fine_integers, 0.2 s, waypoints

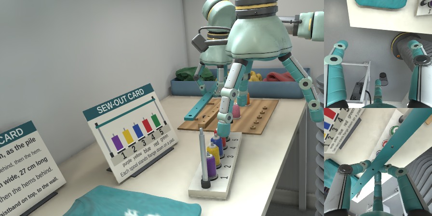R 501 -175 226, 12 -6 -99, -90 42 -13, 17, tips 0 -27 147, 5 8 144, -12 6 143. L 554 319 321, 0 0 -100, 0 -100 0, 142, tips 0 82 147, 71 -41 147, -71 -41 147. Camera 753 822 506, -9 -95 -29, -99 12 -11
50052,-17518,22564,-16426,25890,-1716,1677,0,-2665,14706,534,760,14411,-1156,641,14298,55413,31940,32100,31410,17,-31,14210,0,8201,14657,7109,-4105,14653,-7108,-4106,14653

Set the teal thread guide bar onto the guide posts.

50153,-14910,21948,-16499,25763,-1784,177,0,-347,13606,333,-1053,13802,-1325,-276,14142,55419,32016,32078,31408,38,-33,14210,0,8201,14656,7109,-4105,14653,-7108,-4106,14653
